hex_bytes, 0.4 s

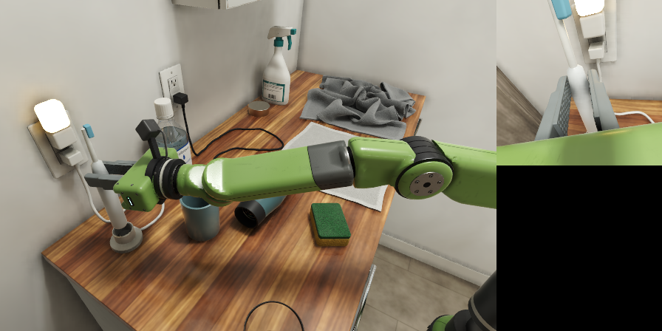R -263 316 386, -95 15 27, 27 0 96, 25. Camera 493, 0 61 79, 100 0 0

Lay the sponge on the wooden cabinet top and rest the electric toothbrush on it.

8798067ED800800800E3B
